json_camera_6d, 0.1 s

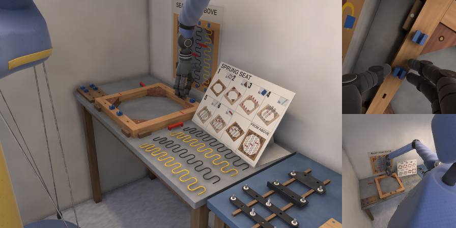R 69 -108 1627, 0 89 45, -51 38 -77, 29, tips 0 -27 176, 15 24 177, -15 26 178. Base. Camera 696, 0 -89 -45
{"arm": {"position": [0.069, -0.108, 1.627], "rotation": [0.859, 0.234, -0.456, -0.512, 0.384, -0.768], "gripper": 0.029, "thumb": [0.000, -0.027, 0.176], "index": [0.015, 0.024, 0.177], "middle": [-0.015, 0.026, 0.178]}, "base": [0.000, 0.000, 0.000]}

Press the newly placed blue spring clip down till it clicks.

{"arm": {"position": [0.069, -0.117, 1.622], "rotation": [0.859, 0.234, -0.456, -0.512, 0.384, -0.768], "gripper": 0.030, "thumb": [0.000, -0.027, 0.176], "index": [0.015, 0.024, 0.177], "middle": [-0.015, 0.026, 0.178]}, "base": [0.000, 0.000, 0.000]}
